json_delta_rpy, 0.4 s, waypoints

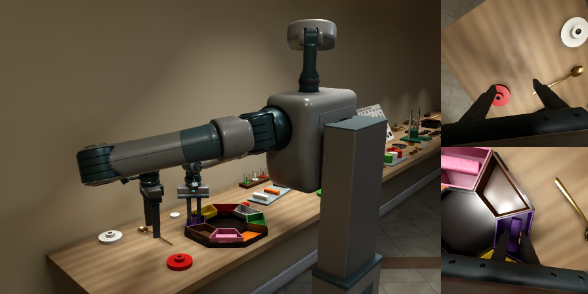R 534 81 27, 0 -1 -100, 70 71 0, 24. L 457 345 122, -1 0 -100, 94 -35 0, 95. Base. Camera -639 1086 764, 69 -68 -26, -71 -71 -1

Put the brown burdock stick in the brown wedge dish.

{"right": {"position": {"x": 0.0, "y": 0.0, "z": 1.0}, "rotation": {"roll": 0.0, "pitch": 0.0, "yaw": 0.1}, "grip": 0.31}, "left": {"position": {"x": 0.1, "y": 0.2, "z": -0.2}}, "base": {"forward": 0.0, "left": -0.2, "turn_left": 0.0}}
